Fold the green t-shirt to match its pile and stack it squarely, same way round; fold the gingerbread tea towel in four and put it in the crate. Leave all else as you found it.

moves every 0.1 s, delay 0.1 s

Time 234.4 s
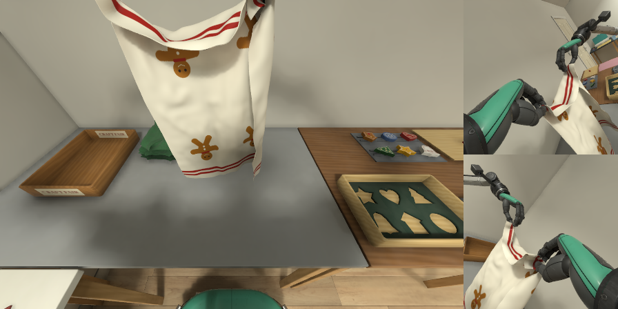C545 R512498324449579533434439543000t516543621i521559625m504558624r487554622l472556609e617519265 L457498324550579536436562454000t516455621i520443625m505445624r487448622l472446609e377525242 E500536

R501499501501490500500 L499500500
R502499501500488500500 L498500500500501500500
R502500501500487500500e496506508 L498499499500502500500
R502500501500486500500 L498499499
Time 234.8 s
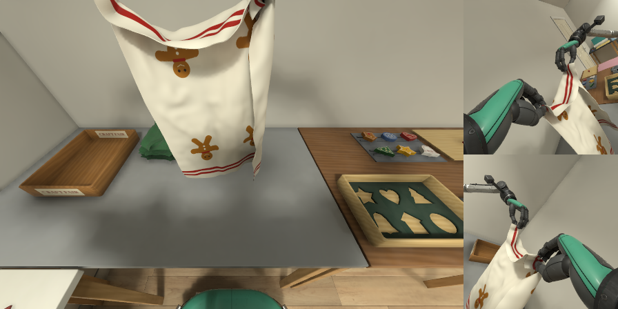C545 R512498324444579525428439533000t516543621i521559625m504558624r487554622l472556609e616522268 L456498324551579535435562455000t516455621i520443625m505445624r487448622l472446609e377525242 E500536

R502499501500485500500 L498499500501502500500
R502500502500484500500 L497500500500502500500
R502500502500484500500 L497500500500502500500
R502500502500484500500 L498500500
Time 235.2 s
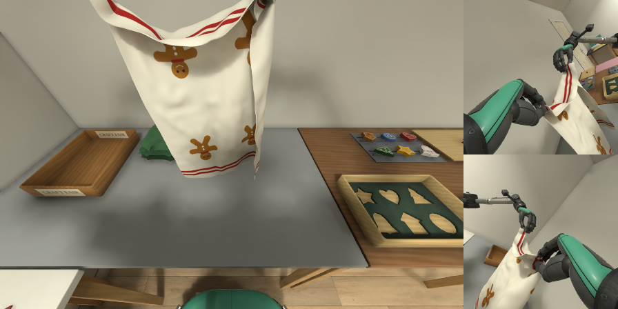C545 R513498325440579513423439516000t516543621i521559625m504558624r487554622l472556609e611526274 L456498324552579533434562457000t516455621i520443625m505445624r487448622l472446609e377525242 E500536

R502499501500485500500 L498499500500502500500
R501500501500485500500 L498499500
R501500501500486500500e486500513 L498499500500502500500
R501500502500488500500 L498500500
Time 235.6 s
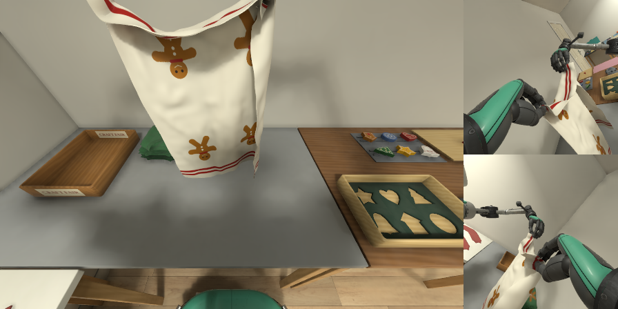C545 R513499325439579499421439498000t517543621i521559625m504558624r487554622l472556609e605527281 L455498324552579532433562458000t516454621i520443625m505445624r487448622l472446609e377525243 E500536

R501499501500490500500 L498500499500501500500
R501500500500491500500 L499499499500501500500
R501500500500494500500
R501499501500496500500 L500500500
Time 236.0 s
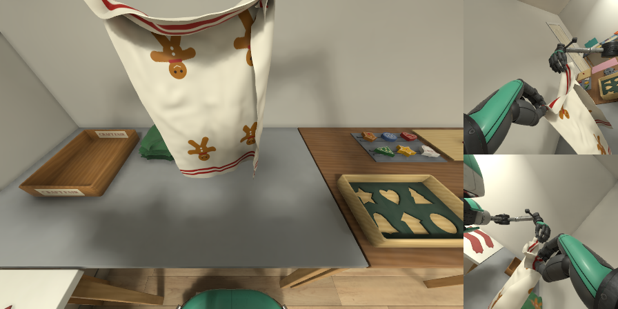C545 R514498324439579490422438487000t517543621i521559625m504558624r487554622l472556609e601527284 L454498323553579532432562460000t516454621i520443625m505445624r487448622l472446609e378525243 E500536

R500499500
hold
hold
hold
